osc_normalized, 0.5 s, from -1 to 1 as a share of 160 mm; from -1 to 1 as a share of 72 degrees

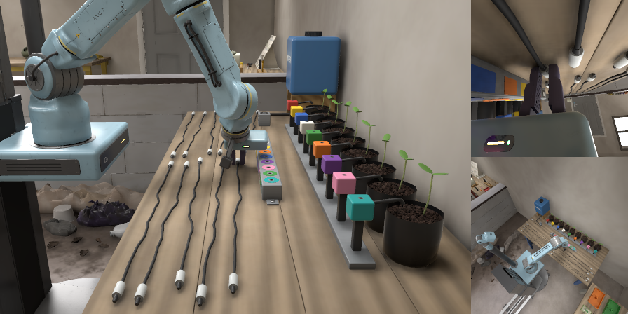R 527 -66 16, 0 47 -88, -100 2 1, 11. Base. Camera 529 -1087 359, 0 95 -31, 100 0 -1

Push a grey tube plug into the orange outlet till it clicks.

[0.005, 0.001, 0.197, -0.144, -0.012, 0.150, 0.99, 0.000, 0.000, 0.000]
